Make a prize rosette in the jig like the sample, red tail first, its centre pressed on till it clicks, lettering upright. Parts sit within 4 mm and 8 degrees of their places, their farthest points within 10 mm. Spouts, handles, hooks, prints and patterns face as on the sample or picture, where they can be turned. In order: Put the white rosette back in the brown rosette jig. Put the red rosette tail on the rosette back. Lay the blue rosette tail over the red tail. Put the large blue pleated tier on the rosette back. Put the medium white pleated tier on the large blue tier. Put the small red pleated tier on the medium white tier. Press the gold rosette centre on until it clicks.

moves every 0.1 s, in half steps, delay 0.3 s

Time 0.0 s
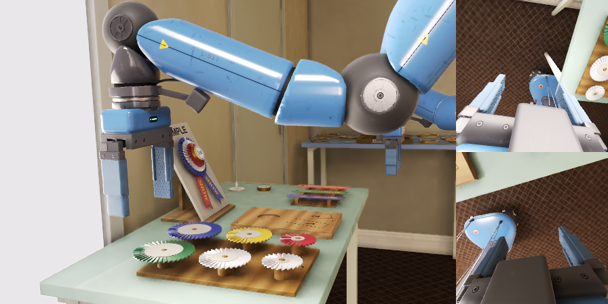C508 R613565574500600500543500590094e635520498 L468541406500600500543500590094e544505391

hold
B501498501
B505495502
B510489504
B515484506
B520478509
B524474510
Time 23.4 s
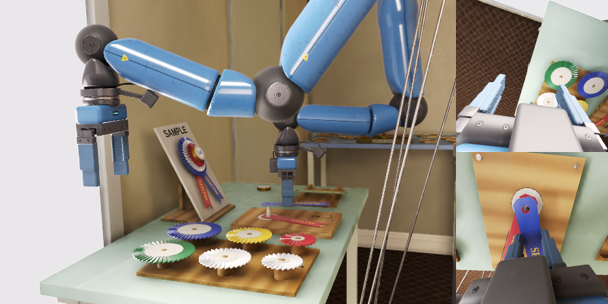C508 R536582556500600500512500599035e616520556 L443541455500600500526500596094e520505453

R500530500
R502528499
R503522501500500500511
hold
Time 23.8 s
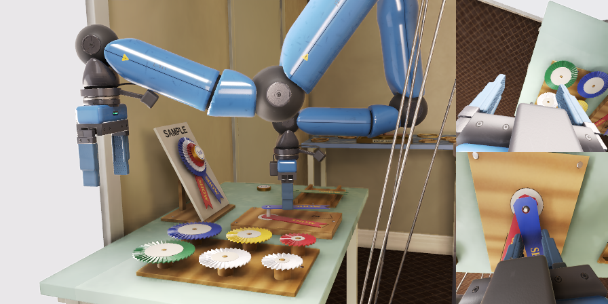C508 R536587556500600500512500599035e616520556 L443541454500600500526500596094e520505453

R500502500
hold
hold
hold
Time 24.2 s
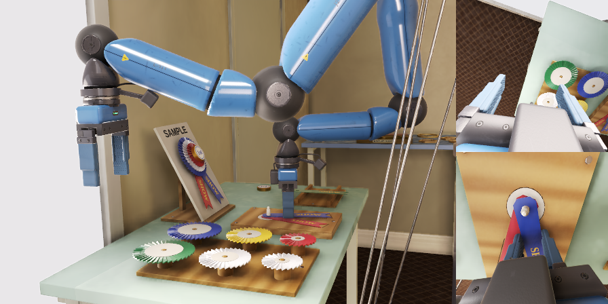C508 R537590556500600500512500599046e616520556 L443541455500600500526500596094e520505453

hold
R500480500 L507508510500512500485
R497462499500498500534 L514520524500526500500
R482452491500492500500 L524532540500542500500
R463450483500482500500 L532538551500556500500
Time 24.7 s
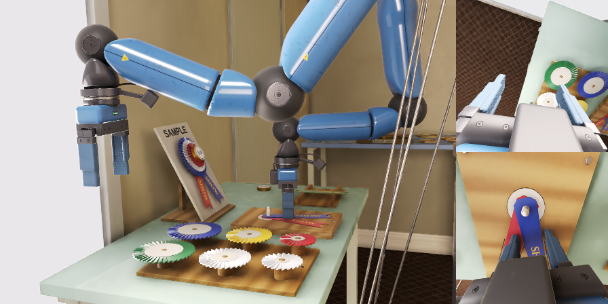C508 R536587556500600500511500599046e616520556 L444543456500600500533500594094e521506453

R443464474500462500500 L534546557500564500500
R429482468500444500500 L533550559500568500500
R415494461500436500500 L534550561500570500500
R407498459500434500500 L537550562500570500500
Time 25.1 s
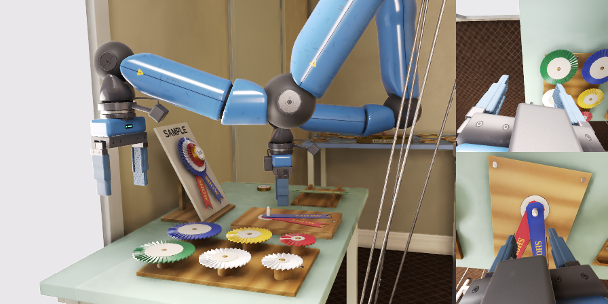C508 R527578551500600500490500599079e609521557 L451552468500600500570500572079e527510457

R406500457500432500500 L541554567502570499500
R406500457500432500500 L543558570502572499500
R406498457498434501500 L542556569500572500500
R408498458498436501500 L540552565500570500500
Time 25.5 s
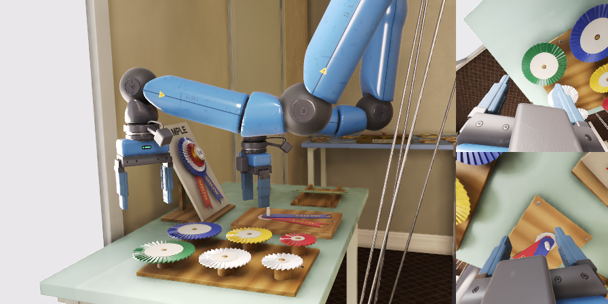C508 R509578543500600500447500585080e588521554 L458562480500600500595500532079e535514461

R424500463500440500500 L531544554502564499500
R442502472500448500500 L525538541502556499500
R457506481499468503500 L519532531501534502500
R471510485499488503500 L515528522501512502500
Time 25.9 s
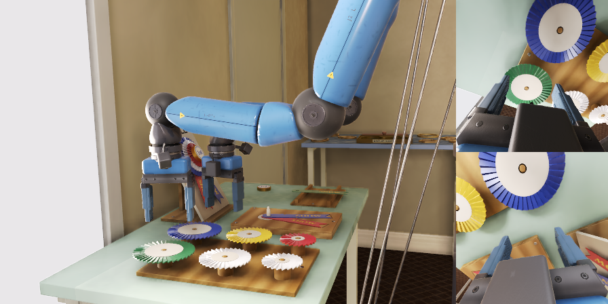C508 R489578534501600500413501550080e567515550 L467574494501600499598499479079e541515465

R486506494 L508514512
L502504504500500500500
hold
hold
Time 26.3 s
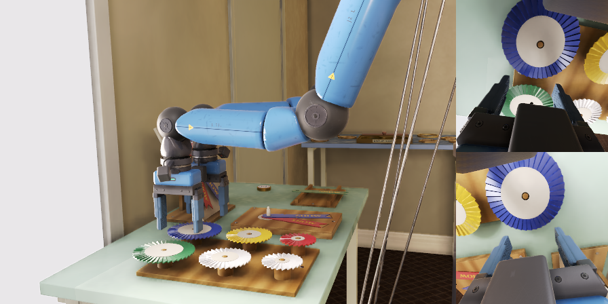C508 R482580531500600500407500536080e560512548 L470580499500600500593500464079e542516466

hold
hold
L501498497
hold
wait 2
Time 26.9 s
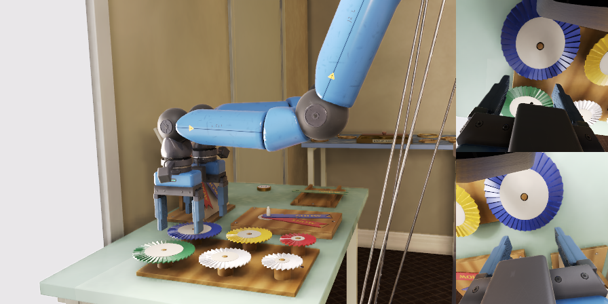C508 R482580531500600500407500537080e560512548 L470580499500600500593500464079e542516466

R500514500 L500512500
R499528498 L503526501
R498528496 L504528503
R498522496 L502522504
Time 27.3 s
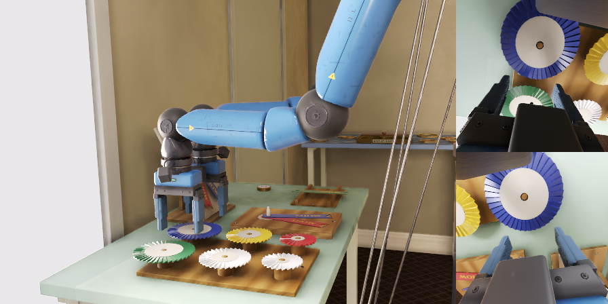C508 R483582531500600500407500537080e560512548 L470582499500600500593500464079e542516466

R498512492 L502510508
R497502490 L504502509
R497498493 L503500507
L503500505502500499500
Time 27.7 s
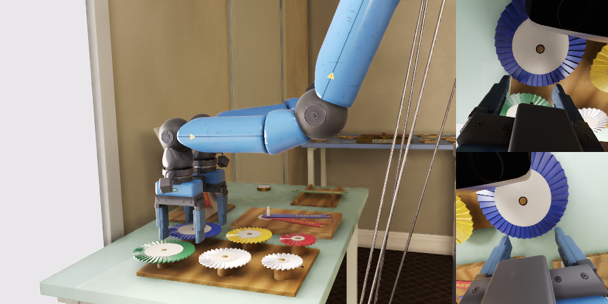C508 R482586530500600500407500537080e559511547 L470586500500600500593500464079e542515466

hold
hold
R498480496 L502480504
R503460501 L506460508
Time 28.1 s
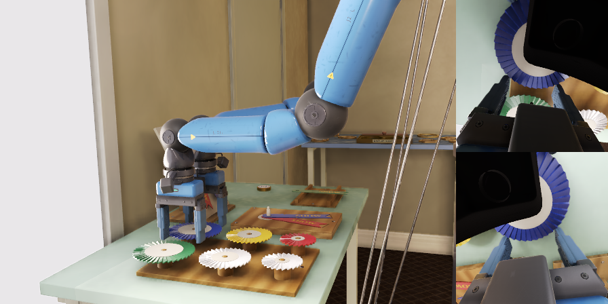C508 R482586530500600500407500537080e558511547 L470586500500600500593500464079e542515467

R528458522 L532458529
R557466548 L562466554
R579478566 L582480573
R588490575 L591490583
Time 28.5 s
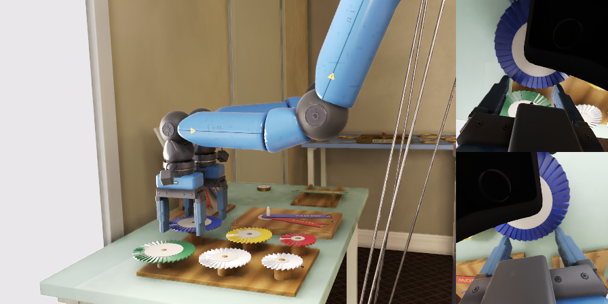C508 R486579533500600501407500537080e562513548 L474579504500600500593500464079e544516467

R591498578 L595496585
R588500577 L595498585
R588500577 L592500584
R588500575 L591500583
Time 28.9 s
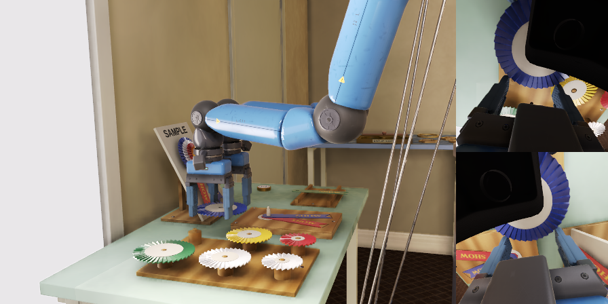C508 R503577548500600500407500537080e582520555 L491577519500600499593500464079e553518468

R583504571 L587504578
R573508563 L576510570
R550518543 L553518550
R526524521 L529524528
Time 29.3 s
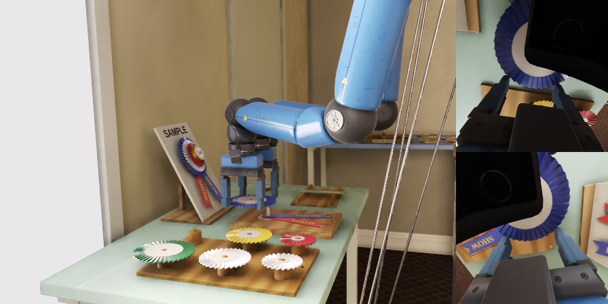C508 R522578565500600500407500536080e601522556 L510577536500600499593500464079e557518472

R510516506 L513516514
hold
R498500496
hold
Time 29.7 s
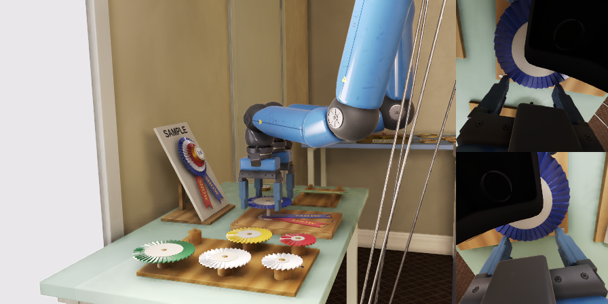C508 R529582572500600500407500537080e607521555 L518581543500600499593500464079e559518475

hold
R499506498 L503506505
R499514498 L503514505
R496522497 L502522504
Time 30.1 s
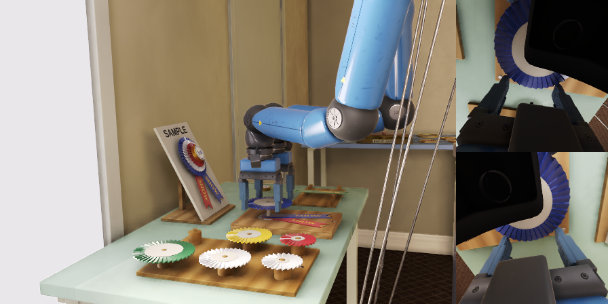C508 R529582572500600500407500537080e607521555 L518582543500600499593500464079e559518475

R496528497 L500528504
R496528497 L500528504
R496522497 L499522503
R497512499 L498512501
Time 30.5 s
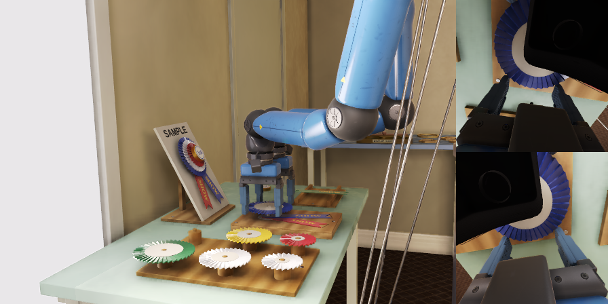C508 R529588572500600500407500537080e607521555 L518587543500600499593500464079e558518475

R498504501 L500504500
R503500505 L499500494
R505498511 L497500488
R504498509 L496498491
